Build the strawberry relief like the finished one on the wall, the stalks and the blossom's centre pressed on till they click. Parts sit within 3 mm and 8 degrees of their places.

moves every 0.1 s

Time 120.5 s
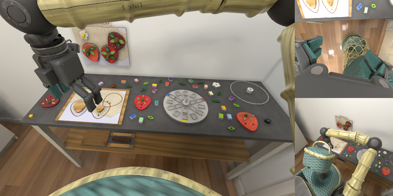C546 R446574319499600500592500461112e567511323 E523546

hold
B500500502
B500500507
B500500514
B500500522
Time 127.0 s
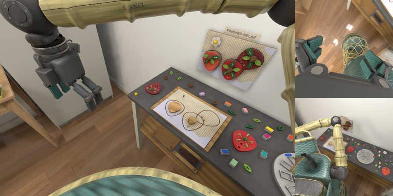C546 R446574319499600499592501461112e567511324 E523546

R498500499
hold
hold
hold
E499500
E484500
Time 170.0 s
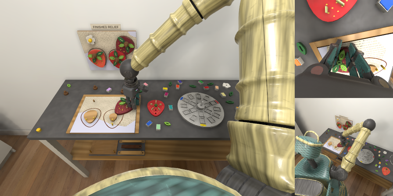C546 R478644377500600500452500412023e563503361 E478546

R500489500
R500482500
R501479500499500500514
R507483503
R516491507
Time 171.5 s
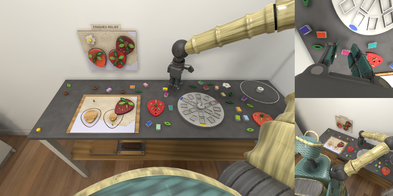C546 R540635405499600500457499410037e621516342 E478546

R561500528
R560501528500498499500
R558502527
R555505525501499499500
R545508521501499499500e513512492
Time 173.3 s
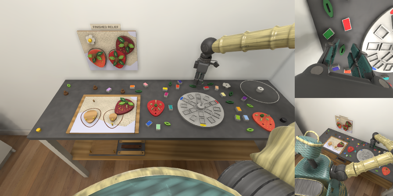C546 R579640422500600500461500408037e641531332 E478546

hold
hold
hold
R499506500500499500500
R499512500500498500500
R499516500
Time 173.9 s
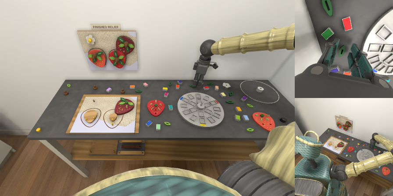C546 R579644423500600500462500407037e640532333 E478546

R500517499500499500500
R500514499
R499510500
R499505500
R500503499
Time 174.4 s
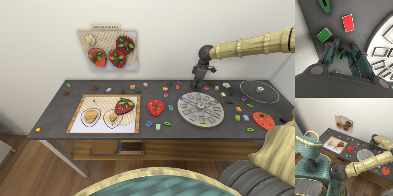C546 R579650422500600500463500407037e639534336 E478546

hold
hold
R499500500500500500477
hold
hold
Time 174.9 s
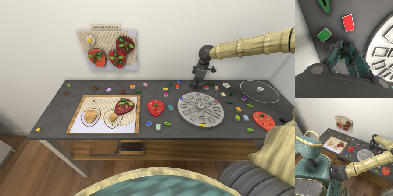C546 R579650423500600500463500407020e639534336 E478546

hold
hold
R500500499500500500493
hold
R500500500500500500504
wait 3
R499495499
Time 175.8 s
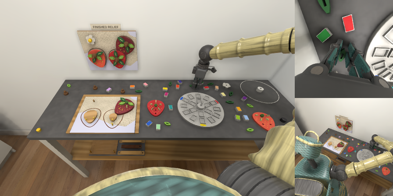C546 R579650423500600500463500407020e640535335 E478546

R499488499
R499478500
R498471499
R492471496500502499500
R483475491500505499500
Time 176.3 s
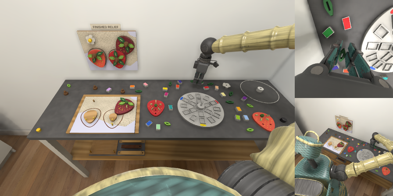C546 R577638422500600501462500408020e641531332 E478546

R466484483500510500500
R451492476499514500500
R441497471500517500500
R437499469500519500500
R435499467500520501500e459469517
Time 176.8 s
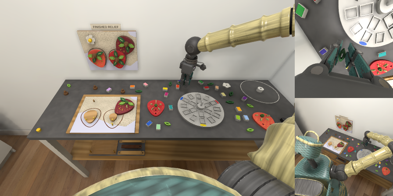C546 R551634409501600501438501421020e628518337 E478546

R435499467500519501500
R434499468500519501500
R434500468500519501500
R434500468500520501500
R434500468500520501500e437475514
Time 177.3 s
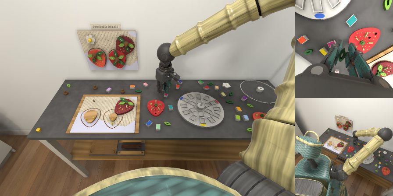C546 R516634392501600501414501449020e599501347 E478546

R434499468500519501500e434476511
R434500468500519502500e432478507
R437502469500519502500
R441505471500517501500
R451509476499514501500
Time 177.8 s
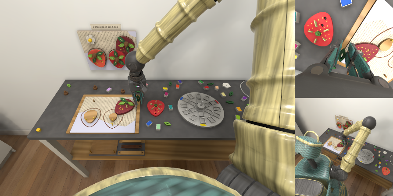C546 R482635375501600501402501481020e561490351 E478546

R463512482499511501500
R478509490500507501500
R489506495
R496502498500501501500
R499500500
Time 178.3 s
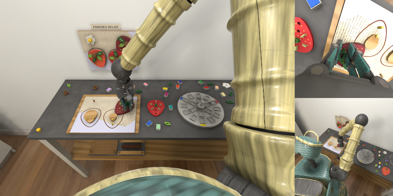C546 R471639369500600500400500492020e547490352 E478546

hold
hold
hold
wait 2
R498501500
R495502500
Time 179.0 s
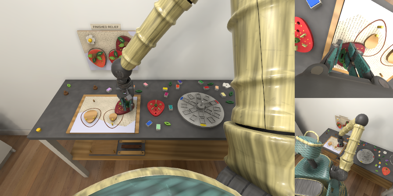C546 R471639370500600500400500492020e547490352 E478546

R494502500
R494502500
R496503500
R499505500
R500505500500499500500
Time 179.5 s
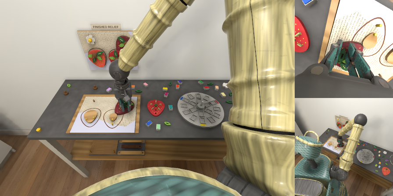C546 R468641370500600500400500492020e544491353 E478546

R500504500
R499503500
R499504499
R500504499
R500504499
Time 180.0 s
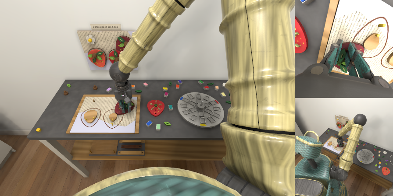C546 R468643370500600500400500491020e542492354 E478546

R500503500
hold
hold
hold
R499499499500500500510
R499500499500500500505
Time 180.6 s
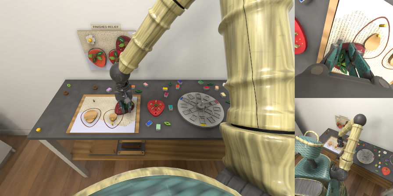C546 R468644370500600500400500491020e542492354 E478546

R500500500
hold
R500497500
R500492499
R500486499
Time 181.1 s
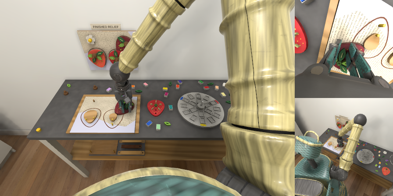C546 R468643369500600500400500491025e543492353 E478546

R500482500e508491492
R501484501500497500540
R504491501500491500540
R510497503500480500540
R516499505500467500540
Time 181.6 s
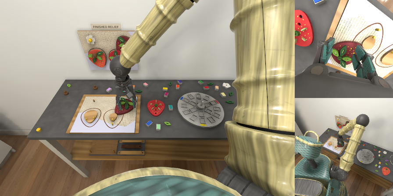C546 R470636370500600500402500481062e551491352 E478546

R520500505500457500540
R523500505500452500527
R524500506500450499500
R524500507500450499500
R523500506499450500500e540521504
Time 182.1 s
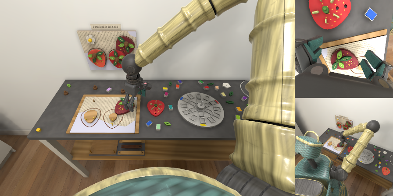C546 R483636373500600501458501409111e576503358 E478546

R523500506499451500500e538520502
R524500506500451500500
R523500505500452499500
R522500505500453499500
R521500506500453500500
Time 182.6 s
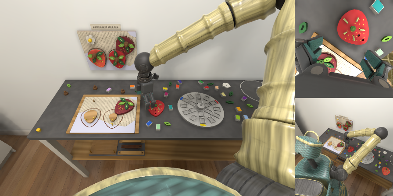C546 R496636377500600500547500412111e596514358 E478546

R521501506500453500500
R522504506500454499500
R521507505500454499500
R517511504500461500500
R513514503500470500500
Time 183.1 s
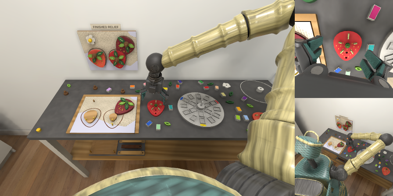C546 R507640380499600500597501476111e611525356 E478546

R509512502500482499500
R504507501500491499500
R501502500
hold
R500499500
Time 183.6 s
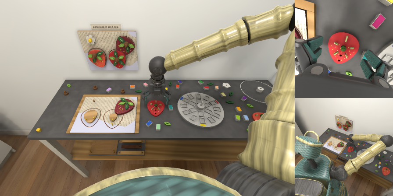C546 R510643380500600500600500494111e612527356 E478546

hold
hold
R499506500
R499512500
R499517500
R499517500500501500500
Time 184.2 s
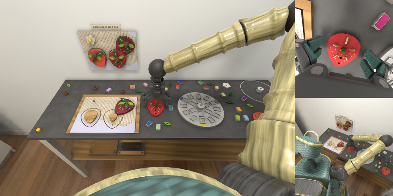C546 R509648380500600500600500494111e611529358 E478546

R500514500
R500510499
R499506499
R499502500
hold
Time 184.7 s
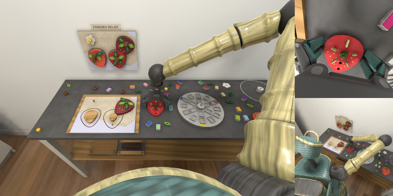C546 R509653380500600500600500493111e609531359 E478546

R500500499500500500480
hold
R500500500
hold
hold
hold
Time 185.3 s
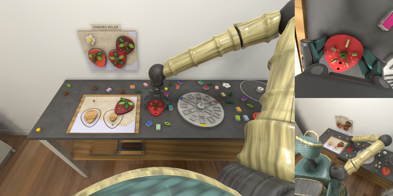C546 R509653380500600500600500493099e609531359 E478546

R499495500500500500490
R499488500
R500478499
R499472498
R493474497500499500500
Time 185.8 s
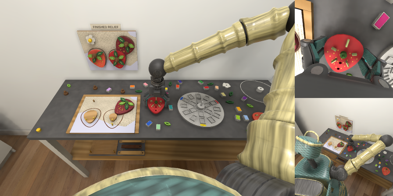C546 R509644380500600500600500494099e611527356 E478546

R484480495500498500500
R470489490500497500500
R456495484500496500500
R448499481500495500500
R444499480500494500500
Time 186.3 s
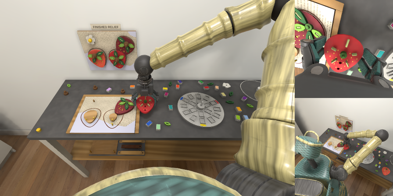C546 R491639374500600500600500500099e595520362 E478546

R445501480500494500500
R448503482500495501500
R456505485500495501500
R468507489
R481506493499498501500
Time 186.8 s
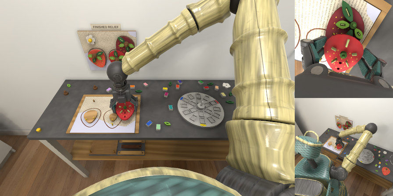C546 R466641365501600501600499509099e567518369 E478546

R491504496
R497501499
R499500500
hold
hold
hold
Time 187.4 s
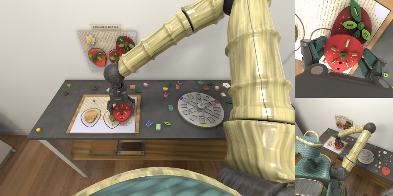C546 R464642364500600500600500510099e565519370 E478546

hold
hold
R494500498
R487500496
R478501494
R474501493
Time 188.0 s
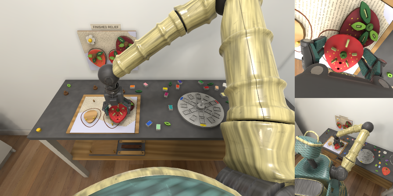C546 R457642362500600500600500510099e559519371 E478546

R477501494
R483500496501500501500
R491501498
R497504498
R500504499
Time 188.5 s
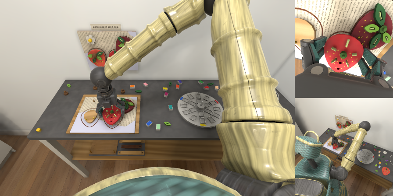C546 R451644361500600500600500510099e551519372 E478546

R500503500
hold
hold
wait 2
R501501500
R501502500
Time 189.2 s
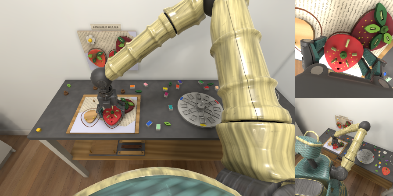C546 R451645361500600500600500510099e551520372 E478546

R500503500
R499503499
R500504499
R500505500
R500505500
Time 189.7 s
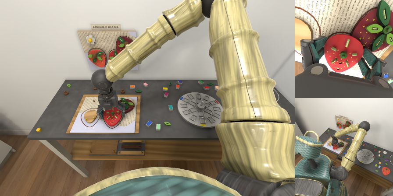C546 R451647361500600500600500510099e550521373 E478546

hold
hold
R500501500500500500510
R500501500500500500508
hold
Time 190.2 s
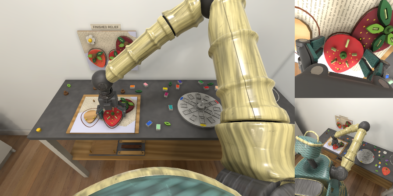C546 R451648361500600500600500510107e550521373 E478546

hold
R499498499
R499494500
R500488500
R500479500
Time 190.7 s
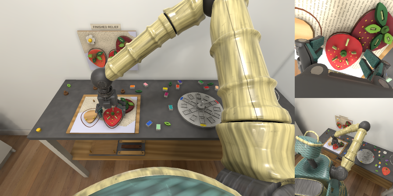C546 R451644361500600500600500510107e551520372 E478546

R501472500500500500460
R506472505500501500460
R514477511500502500460
R527486522502503500460
R538494532503504500467
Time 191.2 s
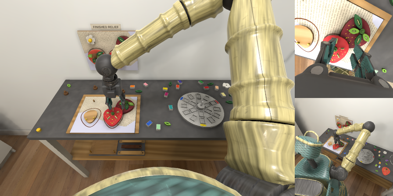C546 R457633366499600502600501507053e562515368 E478546

R546498538503505500500
R550499542503506499500
R551500542504506499500
R551500543504506499500
R551500543504506499500
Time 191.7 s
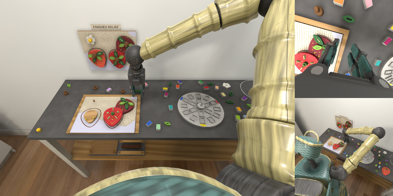C546 R487632391500600508600500495037e589519363 E478546

R552500543504506499500
R552500543504506499500
R551500542504506499500
R551500543505506499500
R550500543505506499500
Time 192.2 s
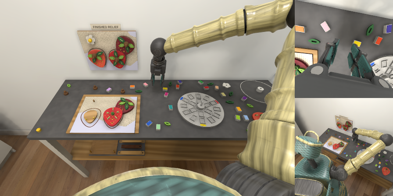C546 R515632414502599515599501484037e610525356 E478546

R549503541504506499500
R545507538503506498500
R538512532503505498500
R528514524503503499500
R517511514502502499500
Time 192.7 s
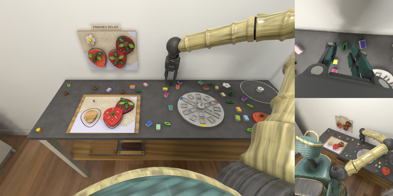C546 R535637430504598519597500476037e620532352 E478546

R507505507
R501501503
hold
R499499500501500500500
hold
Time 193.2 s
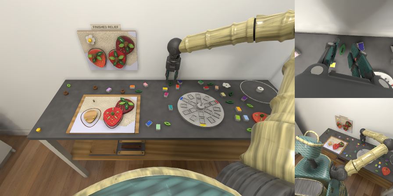C546 R537639433505598520597500476037e620533353 E478546

hold
R499506501
R500513503
R501517504
R501518504
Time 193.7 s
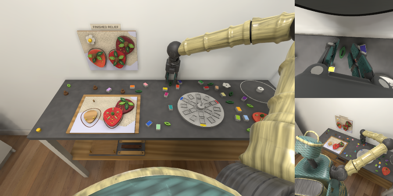C546 R537644434505598520597500476037e619534354 E478546

R501515503
R500510502
R500506501
hold
R500500500
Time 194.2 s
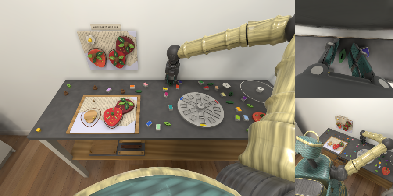C546 R538649435505598520597500476037e618536356 E478546

R500500500500500500477
hold
hold
hold
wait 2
R499495499500500500493
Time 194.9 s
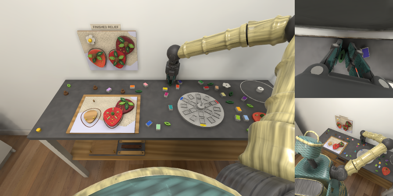C546 R538649435505598520597500476020e618536356 E478546

R499488497
R498478495500500500504
R497471493
R492469489500499499500
R485472485
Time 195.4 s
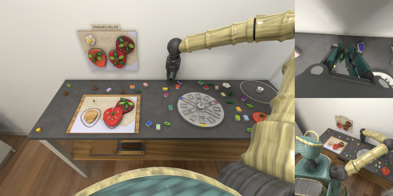C546 R536637432505598521597500476020e620532352 E478546

R472479479500497500500
R461487471500495500500
R455494466500495500500
R452498464499494500500
R450500463499494500500
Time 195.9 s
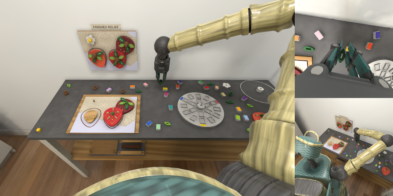C546 R516631416504598521599500484020e611523355 E478546

R449500462500494500500
R449500462500494501500
R448500462499494501500
R448500462499494500500
R448500463500493500500
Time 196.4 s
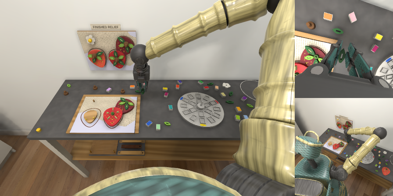C546 R488631396502598521600499495020e589515361 E478546

R449500463500493501500e457493510
R450500463499494501500e456495509
R452502464499494501500e454494508
R454503466500495501500e454495507
R462507472500496501500
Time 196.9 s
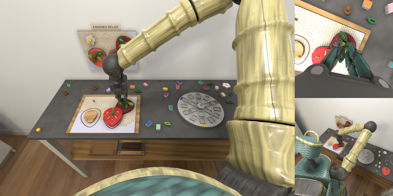C546 R461632376499598521600500506020e564511366 E478546

R472510480500497500500
R484508489500498501500
R492505495
R497501498499499500500
hold
